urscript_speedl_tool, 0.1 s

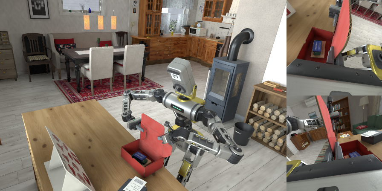R 50 780 1196, 64 0 -77, -77 3 -63, 8. L 153 757 1080, -51 58 64, 76 -3 64, 3. Base. Camera 1795, 2 40 92, 100 -6 0

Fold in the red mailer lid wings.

speedl(in_tool([0.000, 0.000, 0.000, 0.00, 0.00, 0.00]), a=5) # right
rq_move(255) # right
speedl(in_tool([0.000, 0.000, 0.000, 0.00, 0.00, 0.00]), a=5) # left
rq_move(255) # left
set_base([0.000, 0.000, 0.00])
